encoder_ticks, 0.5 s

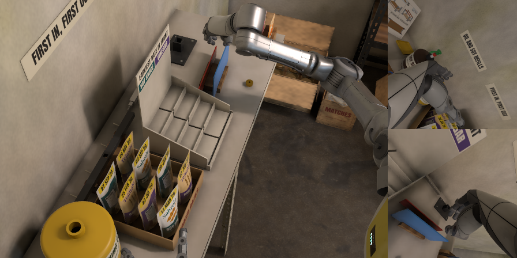R joints 16 68 8 99 36 -85 9, 565 -721 211, -7 -43 -90, 97 -23 3, 24, tips 15 31 134, 25 70 135, 6 71 135, -11 71 131. L joints 39 39 -25 137 19 -68 143, 620 91 383, 43 -90 2, -88 -42 24, 104, tips 9 10 133, 25 -112 135, 7 -113 135, -11 -113 131. Torso joints 682. Base. Camera 489 481 1294, 8 -60 -79, -99 -14 0
2232,2823,2142,3171,2461,1078,2145,24,15,31,134,25,70,135,6,71,135,-11,71,131,2489,2491,1768,3612,2263,1275,3680,104,9,10,133,25,-112,135,7,-113,135,-11,-113,131,682,0,0,2048

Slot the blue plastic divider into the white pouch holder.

2231,2825,2134,3166,2472,1063,2155,24,15,30,134,25,70,135,6,71,135,-11,71,131,2489,2491,1767,3612,2263,1276,3680,104,9,10,133,25,-112,135,7,-113,135,-11,-113,131,682,0,0,2048
